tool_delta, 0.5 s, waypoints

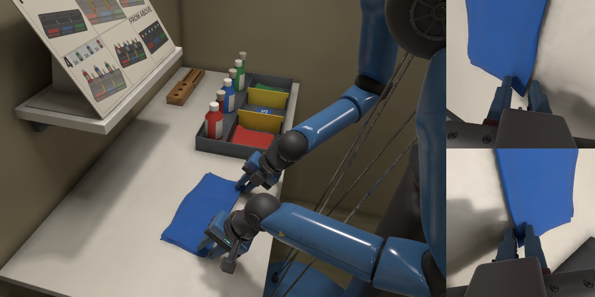R 77 681 692, -49 85 21, -78 -53 34, 15. L -16 680 476, -49 85 21, 78 53 -33, 26. Base. Camera 704, 2 62 79, 100 -3 0

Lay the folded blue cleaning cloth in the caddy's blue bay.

R500504470512500500523 L500496470487500500515 B500500500
